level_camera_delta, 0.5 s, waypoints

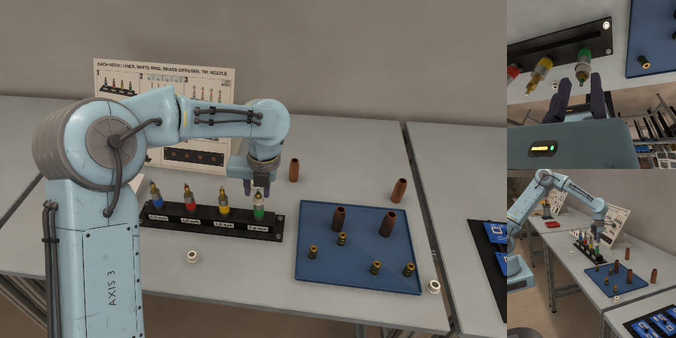R 7 580 520, 0 100 -1, 99 0 -16, 31. Base. Camera 717, -2 70 71, 100 3 0

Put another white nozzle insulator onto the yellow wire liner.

R567467473500466500502
